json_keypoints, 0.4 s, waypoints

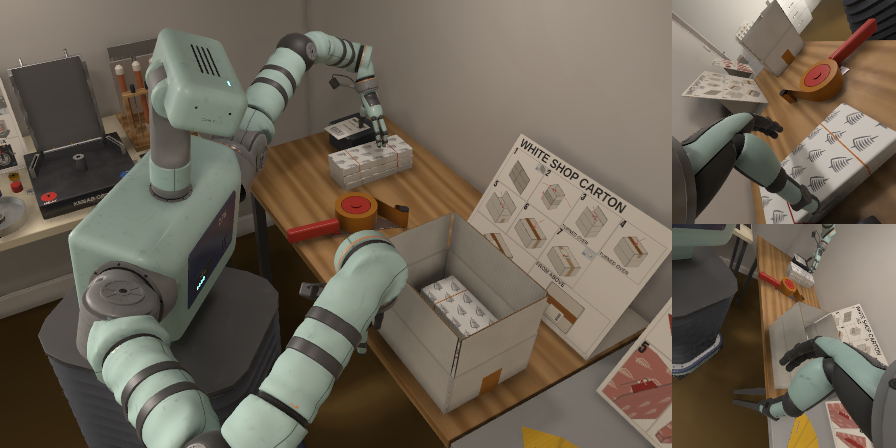R 423 -118 294, 0 -21 -98, 0 98 -21, 53, tips 13 6 104, 18 72 105, 4 72 105. L 240 705 127, -2 2 -100, -70 72 3, 81, tips 13 14 102, 18 -92 103, 3 -92 104. Base. Camera 541 -703 997, -21 74 -64, 96 27 0
{"right": {"points": [422.2, -93.0, 411.6, 422.7, -153.8, 301.9, 422.5, -82.6, 286.6], "thumb": [12.7, 6.5, 104.3], "index": [17.7, 71.7, 105.1], "middle": [3.6, 72.1, 104.9]}, "left": {"points": [242.6, 702.9, 246.5, 205.0, 740.9, 127.8, 275.2, 668.9, 125.2], "thumb": [12.8, 13.5, 101.9], "index": [18.0, -91.6, 102.7], "middle": [3.4, -92.2, 104.4]}, "base": [0.0, 0.0, 0.000]}

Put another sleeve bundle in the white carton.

{"right": {"points": [421.2, -92.9, 410.3, 421.5, -153.6, 300.6, 421.2, -82.6, 285.3], "thumb": [12.8, 7.1, 104.5], "index": [17.9, 72.2, 105.1], "middle": [3.1, 72.3, 105.0]}, "left": {"points": [241.4, 703.2, 239.4, 203.8, 741.1, 120.7, 274.0, 669.0, 118.2], "thumb": [12.8, 18.5, 98.9], "index": [18.0, -96.6, 99.7], "middle": [3.4, -97.2, 100.3]}, "base": [-0.2, 0.2, 0.000]}
